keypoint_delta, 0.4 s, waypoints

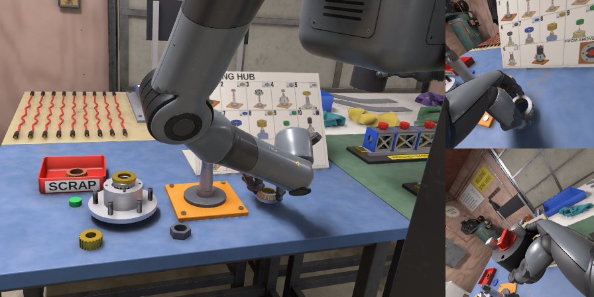R 378 160 1032, -95 26 -15, -16 0 99, 77, tips 10 1 123, 28 93 125, 6 95 125, -17 96 121. L 150 469 945, 25 92 31, 76 1 -65, 45, tips 16 -12 124, 26 -72 125, 6 -75 124, -13 -41 58. Base. Camera 505, 3 36 93, 100 -8 0

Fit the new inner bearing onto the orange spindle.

R499496498500504515504502487t509543495i499477499m499486500r501494501 L501437499488499510511499492t502478497i499512498m500510498r500499499 B500500500
